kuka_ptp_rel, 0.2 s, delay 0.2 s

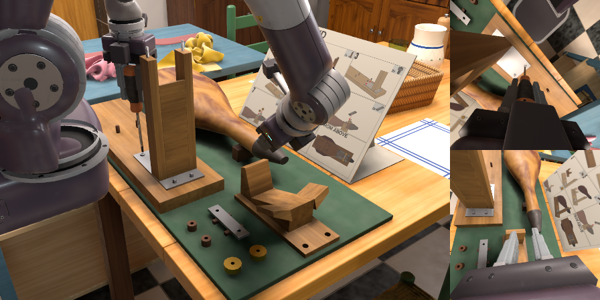R joints 18 11 71 69 68 53 10, 450 -139 923, 24 70 -67, 94 -1 33, 30. L joints -14 1 34 126 0 20 -130, 300 128 956, 0 0 -100, -60 80 0, 30. Torso joints 729. Base. Camera -29 -690 1310, 49 72 -50, 82 -57 -1

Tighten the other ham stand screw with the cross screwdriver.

L: PTP_REL {A1 -0.02, A2 0.19, A3 -0.13, A4 -0.27, A5 0.11, A6 0.23, A7 22.44}
L: GRIP(0.0)
